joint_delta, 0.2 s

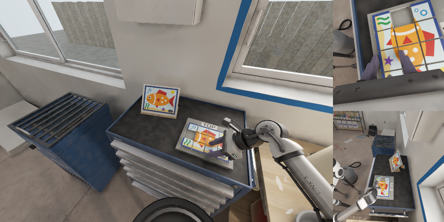R joints 105 84 -82 125 -61 79 -55, 563 -144 998, 16 57 -80, 96 -28 0, 49. Torso joints 669. Base. Camera 253 11 1469, 74 9 -66, 13 -99 0

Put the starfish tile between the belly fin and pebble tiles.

R500500500500500500500515 B500500500
